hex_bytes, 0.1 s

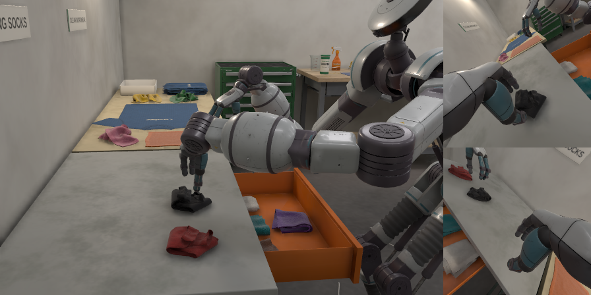R 13 440 1672, -12 99 -7, -83 -14 -53, 65, tips 21 15 153, 30 101 154, 6 101 155. L -84 475 1194, -7 97 22, 31 23 -92, 66, tips 21 -15 153, 30 -102 154, 6 -101 155. Base. Camera 1394, 0 30 95, 100 -1 0

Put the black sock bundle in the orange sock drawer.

80080080080080080073B8008008008008008008008008007BE7E280C80081D861701800800800800800800800800800800800800
